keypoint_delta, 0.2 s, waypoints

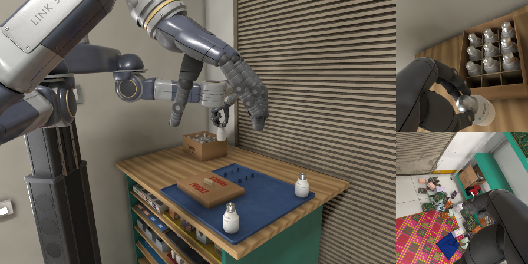R 21 75 361, 0 100 0, 98 0 -21, 96, tips 15 -12 123, 21 106 124, 4 106 125, -13 107 122, -28 104 102. L 108 301 1308, 4 100 7, 83 1 -56, 19, tips 14 -30 124, 24 -64 125, 6 -64 125, -10 -42 56, -22 -42 51. Base. Camera 510, -1 25 97, 100 4 0

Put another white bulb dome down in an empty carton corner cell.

R500500500500500501500500501 L499501552488499513511499492t501489497i500505499m500505498r500499499l501501501 B500500500
